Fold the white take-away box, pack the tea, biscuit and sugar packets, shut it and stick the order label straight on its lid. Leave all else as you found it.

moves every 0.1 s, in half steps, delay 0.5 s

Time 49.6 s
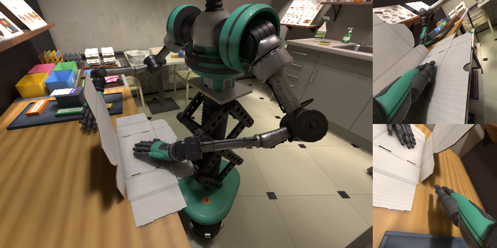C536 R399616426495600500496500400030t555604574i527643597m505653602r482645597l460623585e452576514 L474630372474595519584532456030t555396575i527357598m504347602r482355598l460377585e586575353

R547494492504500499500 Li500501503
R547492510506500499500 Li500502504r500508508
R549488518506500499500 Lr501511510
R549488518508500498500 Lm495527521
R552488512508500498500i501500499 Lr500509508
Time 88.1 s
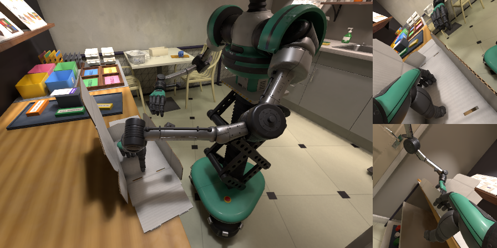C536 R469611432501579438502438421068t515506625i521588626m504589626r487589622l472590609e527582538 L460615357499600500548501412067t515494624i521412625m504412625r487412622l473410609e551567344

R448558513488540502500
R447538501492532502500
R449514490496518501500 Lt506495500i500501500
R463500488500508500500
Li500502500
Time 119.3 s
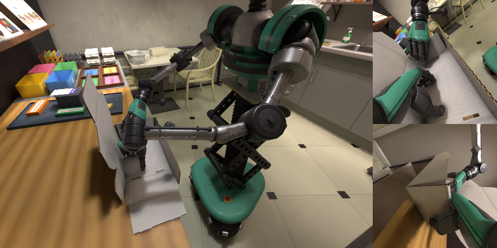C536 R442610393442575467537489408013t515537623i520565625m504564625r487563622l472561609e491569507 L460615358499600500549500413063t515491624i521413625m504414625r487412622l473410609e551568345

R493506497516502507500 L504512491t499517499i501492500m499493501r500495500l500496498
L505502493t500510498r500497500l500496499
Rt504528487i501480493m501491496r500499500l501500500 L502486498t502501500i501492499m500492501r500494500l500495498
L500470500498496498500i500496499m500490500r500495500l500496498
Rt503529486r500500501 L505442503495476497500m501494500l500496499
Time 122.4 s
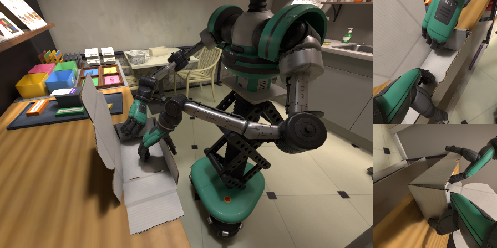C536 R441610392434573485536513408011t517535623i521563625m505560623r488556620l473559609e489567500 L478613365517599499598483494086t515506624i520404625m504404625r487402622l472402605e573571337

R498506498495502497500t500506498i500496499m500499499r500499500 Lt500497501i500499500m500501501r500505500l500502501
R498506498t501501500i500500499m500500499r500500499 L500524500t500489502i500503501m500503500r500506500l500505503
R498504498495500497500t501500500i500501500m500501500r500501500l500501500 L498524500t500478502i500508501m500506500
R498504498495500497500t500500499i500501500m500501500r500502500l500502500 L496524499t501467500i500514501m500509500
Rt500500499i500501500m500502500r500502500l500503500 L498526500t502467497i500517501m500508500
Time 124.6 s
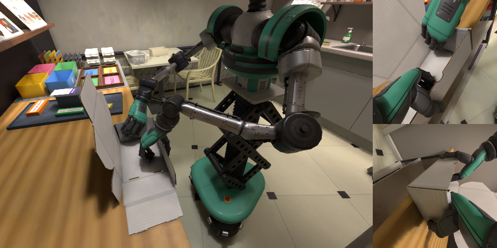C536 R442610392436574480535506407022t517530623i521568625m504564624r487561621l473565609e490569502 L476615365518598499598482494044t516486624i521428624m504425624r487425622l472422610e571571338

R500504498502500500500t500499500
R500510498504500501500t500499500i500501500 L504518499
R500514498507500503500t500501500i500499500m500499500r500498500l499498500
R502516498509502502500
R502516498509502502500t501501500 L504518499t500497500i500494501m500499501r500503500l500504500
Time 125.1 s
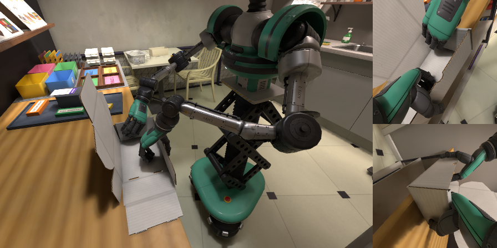C536 R442610392436574481535506406017t515533623i521567625m504564625r487563622l473565610e490569502 L476615365519598499598481494045t515487624i521428624m504425624r487425622l472422610e571571338

R502518498509500502500
R502518498507500503500t501506499i500497499m500498499 L504518499
R500518500t502513496i500493498m500496498
Rt503524491i500488496m500493497 Li501493502
R500516500t505533484i500483494m500491496
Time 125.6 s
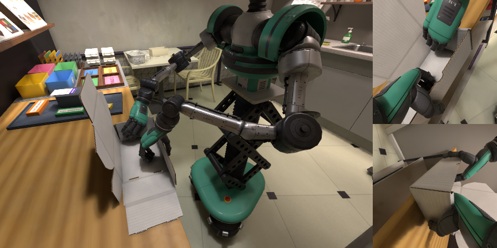C536 R442611392435574484535510407020t515531624i521568626m504564625r487561622l472563610e490569501 L476615365519598499598481494047t515488624i521427624m504425624r487425622l472422610e571571338

R500514500t505532484i500487495
R500514500t505532484i499491497m500495499r500499500l500499500
R500512500497498503500i499493498
R500508500494498501500r500499500
R498504500492498500500
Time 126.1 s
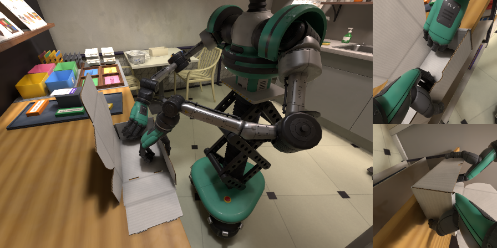C536 R442612393435575486535513407012t515534623i521563624m504560624r487561622l472563610e489568499 L476615365519598499598481494044t516486624i520428624m504425624r487428622l472426610e571571338

R496500501490496500500i500492497e500498518
R494496501488496501500
R494494501488496501500m501495498
R492490502487496499500t505532484i499489496m501492497r500497500l500496500
R492488502487496499500i499488496m501491497
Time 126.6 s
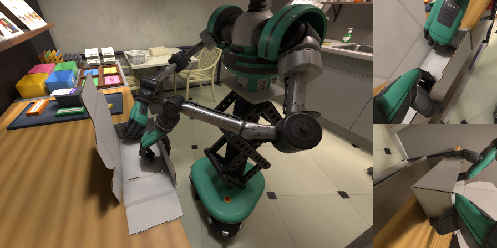C536 R442612393435575488533514407004t515538622i520558623m504556623r487560622l472562610e489568500 L476614365518598499598482494044t516486624i521428624m504425624r487428622l472426610e571571338

R492490502m500490496r500497500
Ri500487495m500489495r501494498
R496492501t504530484m500488495
hold
hold
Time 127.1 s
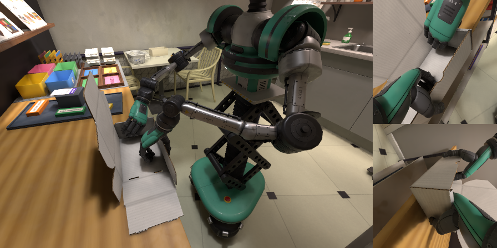C536 R442611394436575484533508406004t516539622i521558624m505558624r487559622l472561610e489568502 L476614365518598499598482494045t516486624i521428624m504425624r487428622l472426610e571571338

R494496499500498502500
R494500499505498503500
R494502499507498505500
R492504500507498505500t503528486i498489496
R494506501500498502500t502523490i498491497m500491496r500497499
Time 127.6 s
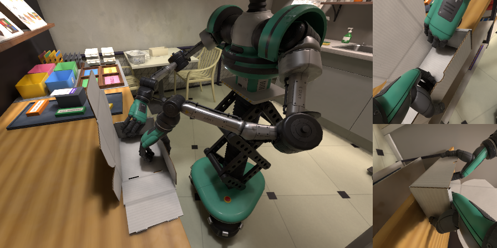C536 R441611394436575482534506406003t517539623i522558624m505558624r488557622l472558610e489568503 L476614365517598499598482494045t516486624i521427624m504425624r487428622l472426610e571571338

R495508503494500499500t501516494i499494498m500493497r500498499
R495510503492500500500t500506498i501498499m500498499r500499500
R495514503492500500500t500500499i501500500m500501500r500501500
R495516505492500500500t500500499i501502500r500502500l500502500
R497520507492500500500i500501500r500501500l500501500 Li500494501m500500501
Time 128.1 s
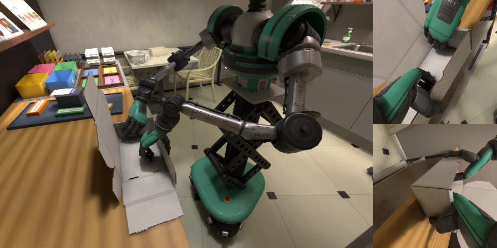C536 R441611394435575485535512407003t517539623i521559624m505557624r488556622l472558610e489567501 L476614365518598499598482494045t516486624i521427624m504424624r487428622l472426610e571571338

R500528508492498500500t500502499i500501500m500501500r500501500l500502500
R502534510492498502500t500501499i500502500m500503500r500503500l500503500
R502542512495498503500i500501500m500502500
R503548514495498503500t502503499i500499500
Ri500498500
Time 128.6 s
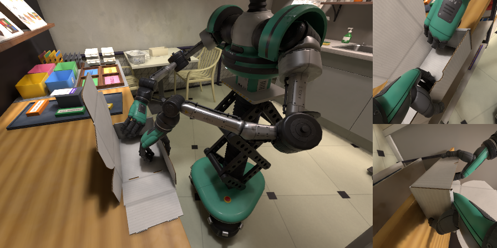C536 R441611393437575481534505406008t517535624i522560624m504558624r488558622l472559610e489568502 L476614365518598499598482494045t516485624i521427624m504424624r487428622l472426610e571571338

R497546513498496509500t500499500i499502501m500500501
R492538512505496513500t500501500m500501501r500498500l500498500
R490530510512496516500t501512497i499498500m500499500r500497500
R487522507514496517500t503525491i500490497m500495498
R487514505514496517500t504534484i500484493m500491496
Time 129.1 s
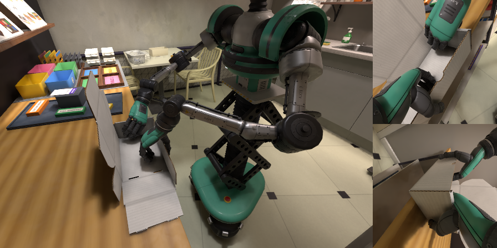C536 R443612393440577479533500406013t515532624i522560624m504560624r488561622l472562610e490569503 L476614365518598499598482494045t516485624i521426624m504424624r487428622l472426610e571571338

R488506501516496517500
R489500498514498516500t502529485i499483493m500492497r500498500l500498500
R489498498507498513500 Lt500498500i500496501m500500501r500501500l500501500
Ri498481493
Rt500527486i498480492m501491496
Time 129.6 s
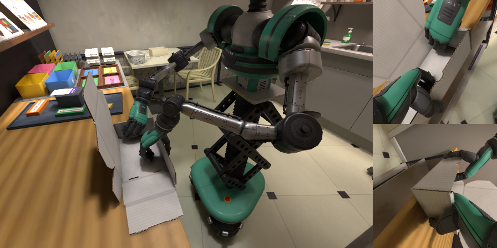C536 R442612394438577487534512407005t517538623i521558624m504558624r488558622l472560610e489568501 L476614365518598499598482493044t516485624i521427624m504425624r487428622l472426610e571571338

R492500500501502506500r501494498
hold
Rr500496498
R492502500498502502500t499524488i498484494m500492497r500498499
R492508502483502497500t498519491i498487495m500494497r500499499
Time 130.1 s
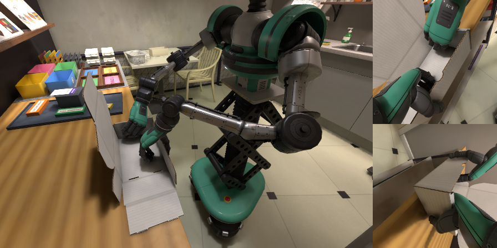C536 R441612394433574491536521409003t519541622i521560625m504558624r487557622l473558610e488566498 L476614365518598499598482494043t516484624i521427624m504425624r487428622l472426610e571571338

R493514504470502492500t497515493i499489496m500495498
R493520508472502494500t497514495i500491497m500497499
R494528511483500497500t497514495i500495499m500499500
R497536513488496501500t499514495i500497499
R497542515488494501500t500513495
R497544517i500498499
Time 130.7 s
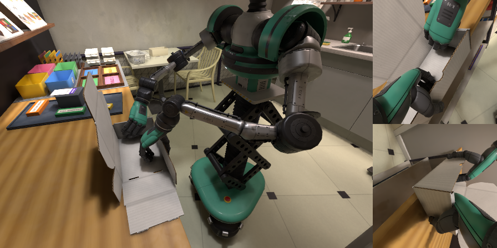C536 R441612393435575486536514408004t518539623i520558624m504557624r487556621l473558610e488567499 L476614365518598499598482494043t516484624i521427624m504425625r487428622l472427610e571571338

Rt500513496
Rt501512496i500499500
hold
hold
R494544518491490508500m499500500
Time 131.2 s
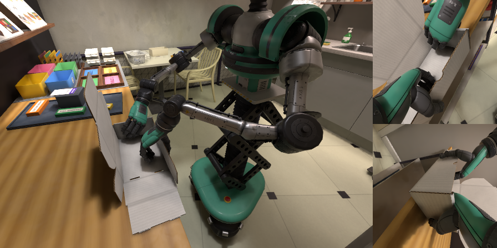C536 R442612393439577481533502405006t516535624i521556623m504557624r487556621l473558610e490569502 L476614365518598499598482493043t516484624i521426624m504425625r487428622l472427610e571571338

R494546520491488508500
R494548522t501511497
R495552524m501500500r500499500
R495552524491488508500
hold
hold
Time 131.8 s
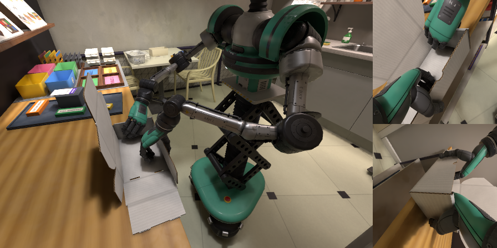C536 R442612393440577481533502405006t515535624i521556624m504557624r487556621l473558610e490569502 L476614365518598499598482493043t516484624i521426624m504426625r487428622l472427610e571571338

Rt503515495i500497499m500499499r500498499
Rt504526489i499491496m500496498r501496499
Rt506534483i499487494m500493497r501495498
Ri499487494
Rt506534482i500486494m500493497l500499500
hold
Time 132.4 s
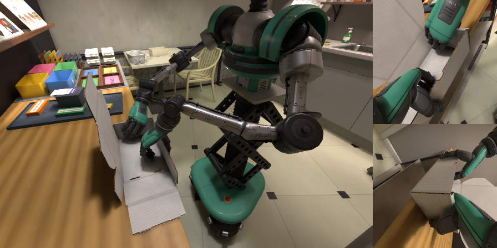C536 R443613393440578481533503406007t514535624i521556624m505557624r487556622l473558610e490569502 L477614365518598499598482493043t516484624i521426624m504425625r487428622l472427610e571571338

Rt506534483
Ri498487494
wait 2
R490536519488488509500t504528487i499490496m500495498r500496499
R485522515485488507500t504524490i499492497m500496499r500497499
R482508512483488508500t503521492i500494498m500497499
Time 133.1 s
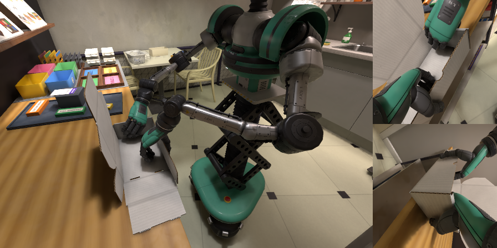C536 R442613393440578482533503406004t514537623i521555623m504556624r488556621l473557610e490569502 L477614365518598499598482493043t516484624i521426624m504425625r487428622l472427610e571571338

R479496507481488506500t503519493i500495498m500498499
R482494504478490505500t502517494
R486496503476492501500t501516494i499496498
R491498504475494499500t499515495i499496499l500499499
R489500506477496497500i500497499m501498499
R491508508484496499500t497515495i500498500r501497499
R492514510i500499500m500499500l500499500
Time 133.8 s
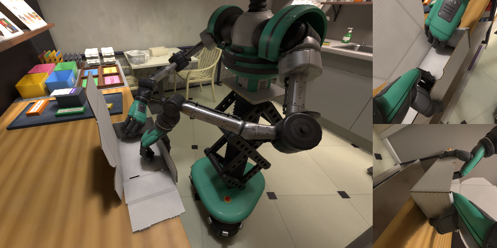C536 R441612394440577479534501406005t516536624i521556624m504556624r487556622l473557610e490568504 L476614366518598499598482493043t516484624i521425624m504426625r487428622l472427610e571572338

R493522514
R495530515t497516494
R496536517t499515495
R498542519t500515495
R498548521
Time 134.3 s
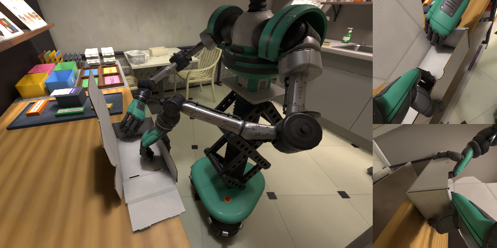C536 R441610393443576468535487407006t517534625i521554624m504556624r487557622l473559609e491569507 L476614366518598499598482493044t516484624i521424624m504426625r487428622l472427610e571571338

R499554523 Li499499501
R494504499500500500500 L494502499500500500500
Lt499499500r500501500l500501500
R495502497i500498499 L494504501t499512500i500488500m500485500r500481500l500481499
R501502504491496506500 L502504502499500496500
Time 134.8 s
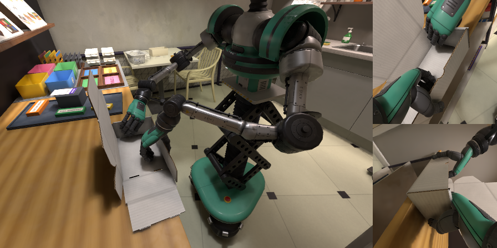C536 R441611394443576469534487407006t517534625i521555624m504557625r488558623l473560610e491569507 L476614366518598499598482493044t516484624i522423625m504426625r487428622l472427610e571571338

Rl499498499 L504504501
Lt500501500i500497500m500496500r500500499l501498499
R500506498r500497499 Lt500501500i500495500m500496500r501500500
Ri500499500l500499500 Lt500502500i500492500m500493500r500498500l500499500
Li500490500m500492501l500500501
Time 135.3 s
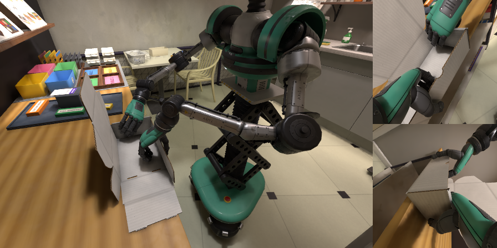C536 R440611394445578472532488406006t517534625i521555624m504557625r488557622l473559610e490569506 L475614366517599500598483493047t515486624i521424625m504423625r487425622l472422610e571571338

Rl501499500 Li500488500m500492501l500500501
Rt500515495 Li500489499l500499500
R500508500t500507498r500499499l500499500 L498510498i500490499m500493501
R502510500t500499500i500501500m500501500r500501500l499500500 L498514498i500490499
R504516499l499501500 L500516500
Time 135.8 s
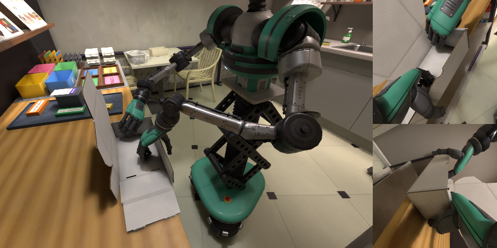C536 R440611394444577471532488406006t516534625i521554624m504556624r488557622l472559609e491569506 L476614366517599500598483493065t515495624i521417625m504414625r488411622l472408608e571571338

R506524501t500500499i500502500m500502500r500502500l500503500 L500520500
R509530502t500500499m500502500r500502500
R509536504m500502500
R508538507t501503500r500501500 Li500493499
R506538507 Lm500493500
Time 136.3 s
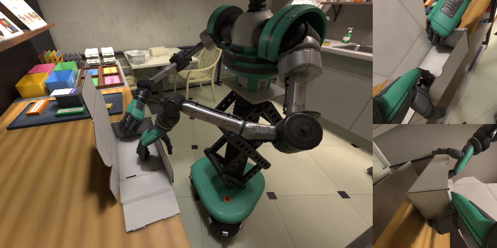C536 R440611394444577471532488406008t517532625i521555624m504556624r487557622l473559610e491569506 L476613366516599500598484493072t515497624i521409625m504410625r487409622l472407608e571571338

Rt502505499
Rt502505499 Li500494499
R501536506498498509500t502506499 Lm500494501
hold
Rt503506499 Li500494500
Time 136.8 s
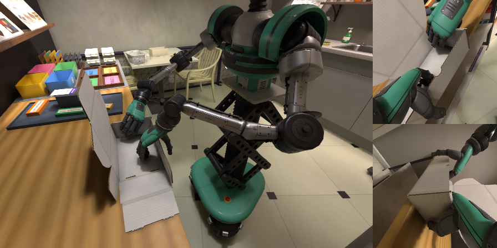C536 R441612394446578470532486406015t515528625i521557624m504559624r487559622l473561610e491569506 L476614366515599500599485493072t515497624i521409625m504410625r487409622l472407608e572571338

Rt503507499
R503538505
R503542505t504507498
R506544507t504508498 Li500495499
R506548507
R506550507t505509498
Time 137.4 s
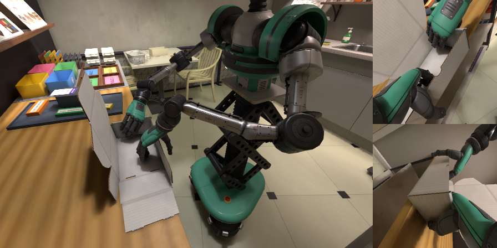C536 R441612394447579471532487406014t515529625i521557624m504559624r487560622l473561610e491569506 L476614366515599500599485493072t515497624i521409625m504409625r487409622l472407608e572572338

hold
R495504497500500500500 L496504499500500500500i501495500
Rt506510497
Li501498500m500495501
R500504500 L500502500501500496500i500504500
Rt501508498 Li499505500
L500500498
Rt499509498 L498474498m500497501
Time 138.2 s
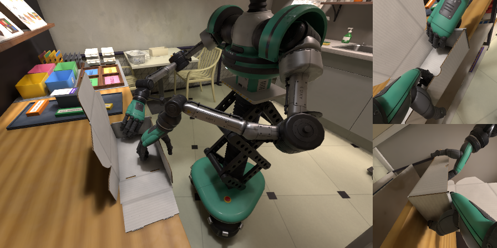C536 R442612394450582473531488406013t516530625i521557624m504559624r487560622l473561610e490569505 L476614366514599499599486493074t515497624i521407625m504409625r487409622l472407608e572572338

L497442497
Rt498506499 L498410488m500503499
L497398478502498500500t500499500i500502500m500500499r500501500l500501500
Rt498505499 L491402457507492503500m500503499
Rt498504499 L485416438513486503500t501496500i500502500m500500499r500502500l500502501
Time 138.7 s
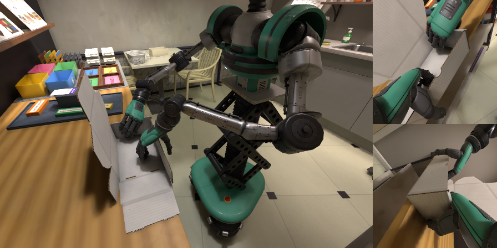C536 R441612394448581472531487406011t520531624i521557624m504559624r487560622l473561610e490569505 L475613366515599500599485493074t514497624i521409625m504407626r487409622l472407608e572571338

Rt497504499r500498500 L479430421517478504500t501490501i500505501m500503500
Rt497503499 L475438411522474508500t500498500i500502500m500504500r500503500l500502501
Rl499499499 L472442406524472509500m500501500r500502500
Rt498503499l499498499 L471444404522472510500t500497500i500502500m500501500r500503500l500502500
Rt498502499 L472444406522472510500t500501500i500501500m500502500
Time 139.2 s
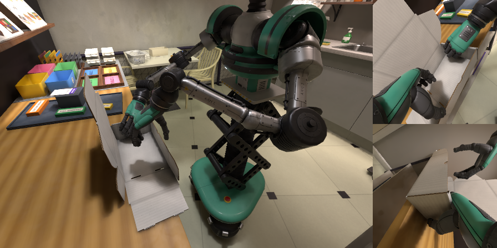C536 R441612393448580471532486406009t518534624i521557624m504559624r487561622l473562610e490569505 L474590359514599503599487496072t515496624i521411625m504407625r487410622l472408608e569565334

Rr501499499l500499500 L472444408522474508500t500497500i500502500m500501500r500502500l500502500
L469446413520474508500t500492500i500505500m500503500
Rt499502499 L463452422518476508500t501484499i500508500m500504500
L444466450511484506500t500503500i500499500
L430482480505492503500t500506500i500498500m500504500r500502500l500502500
